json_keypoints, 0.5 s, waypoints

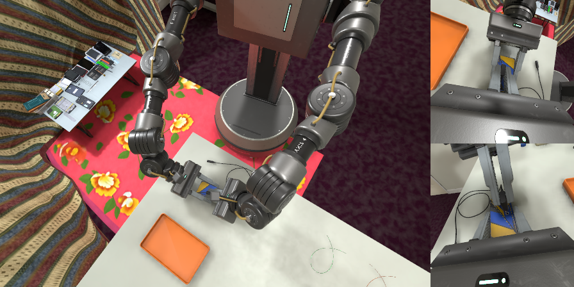R 694 54 815, 1 89 -46, 100 0 1, 45. L 704 63 858, 0 -70 -71, -100 1 -1, 9. Camera 790 176 1578, -32 -22 -92, -42 91 -8
{"right": {"points": [692.8, -52.6, 870.1, 661.5, 54.4, 815.2, 726.1, 54.1, 815.8]}, "left": {"points": [704.0, 147.1, 943.5, 689.7, 62.7, 858.2, 718.5, 62.5, 858.4]}}

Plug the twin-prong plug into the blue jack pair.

{"right": {"points": [692.9, -52.6, 863.9, 666.6, 54.4, 809.0, 721.3, 54.1, 809.6]}, "left": {"points": [705.2, 147.2, 936.6, 695.1, 62.7, 851.4, 715.1, 62.6, 851.5]}}
